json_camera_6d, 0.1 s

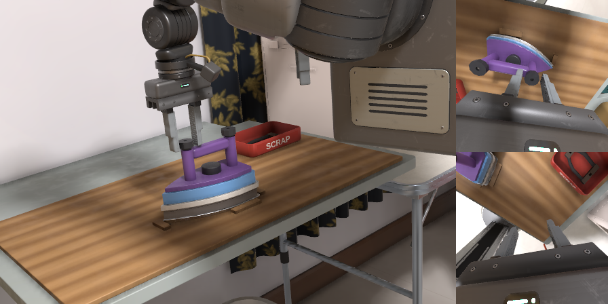R 155 -158 1206, 10 94 31, 3 -32 95, 60. L -77 -19 1063, 10 94 31, -81 26 -53, 38. Base. Camera 1237, -10 -94 -31
{"right": {"position": [0.155, -0.158, 1.206], "rotation": [-0.994, 0.088, 0.059, 0.029, -0.317, 0.948], "gripper": 0.060}, "left": {"position": [-0.077, -0.019, 1.063], "rotation": [0.578, 0.198, -0.792, -0.809, 0.263, -0.525], "gripper": 0.038}, "base": [0.000, 0.000, 0.000]}

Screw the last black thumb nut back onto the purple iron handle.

{"right": {"position": [0.155, -0.158, 1.206], "rotation": [-0.994, 0.088, 0.060, 0.029, -0.317, 0.948], "gripper": 0.060}, "left": {"position": [-0.077, -0.019, 1.063], "rotation": [0.926, 0.022, -0.378, -0.364, 0.328, -0.872], "gripper": 0.038}, "base": [0.000, 0.000, -0.001]}
